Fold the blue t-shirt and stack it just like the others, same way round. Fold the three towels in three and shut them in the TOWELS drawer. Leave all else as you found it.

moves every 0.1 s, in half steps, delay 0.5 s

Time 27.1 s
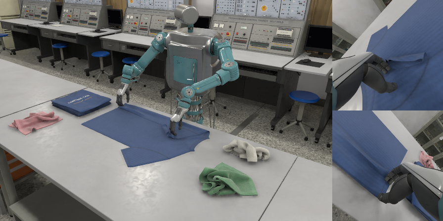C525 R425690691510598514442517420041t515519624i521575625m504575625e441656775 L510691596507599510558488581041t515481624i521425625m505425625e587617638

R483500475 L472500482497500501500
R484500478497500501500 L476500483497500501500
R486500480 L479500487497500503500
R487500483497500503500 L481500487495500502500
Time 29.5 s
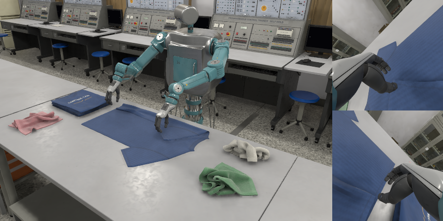C525 R412679673500600500442500419041t515519624i521575625m504575625e438651762 L493679584501600500558499581041t515481624i521425625m505425625e569614639

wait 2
B502499500
B511497500
R498500499 B523493501
L497504497500500500500 B535490501
B545487501
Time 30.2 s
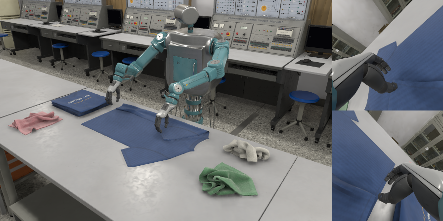C525 R413679673500600500442500419041t515519624i521575625m504575625e438651762 L494679584501600501558499581041t515481624i521425625m505425625e569614639

B552485501
B557484501
B559483501
B559483501
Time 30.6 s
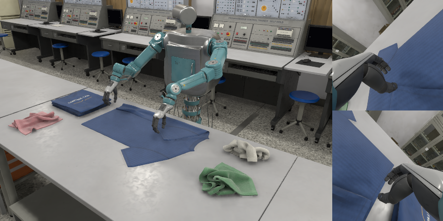C525 R403679666500600500442500419041t515519624i521575625m504575625e431651756 L484679577500600500558500581041t515481624i521425625m505425625e562614634

B557484501
B552485501
B544487501
B534490501
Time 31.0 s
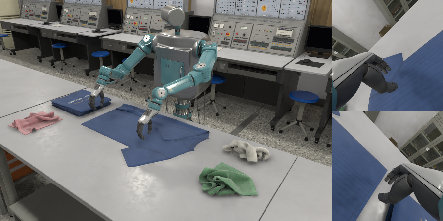C525 R382679649500600500442500419041t515519624i521575625m504575625e410651740 L464679560500600500558500581041t515481624i521425625m505425625e542614618

B523493500
B511497500
hold
hold
